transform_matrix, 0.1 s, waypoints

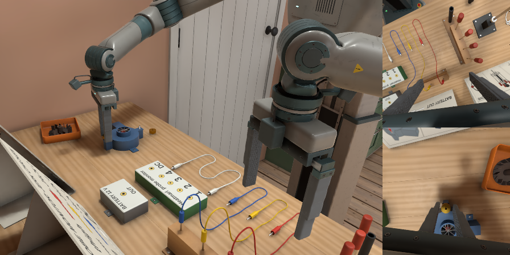R 711 -228 854, 0 0 -100, 3 -100 0, 36. L 579 428 1036, 0 0 -100, 0 100 0, 128. Base. Camera 915 746 1396, -42 -78 -46, -89 45 5
right matrix: 1.000 0.027 -0.002 0.711 0.027 -1.000 -0.004 -0.228 -0.002 0.004 -1.000 0.854; gripper: 0.036
left matrix: -1.000 0.000 -0.002 0.579 0.000 1.000 -0.002 0.428 0.002 -0.002 -1.000 1.036; gripper: 0.128
base: 0.000 0.000 0.000

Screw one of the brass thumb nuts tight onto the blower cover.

right matrix: 0.983 0.185 0.000 0.710 0.185 -0.983 -0.005 -0.228 -0.001 0.005 -1.000 0.854
left matrix: -1.000 0.000 -0.001 0.579 0.000 1.000 -0.001 0.428 0.001 -0.001 -1.000 1.036
base: 0.000 0.001 0.000
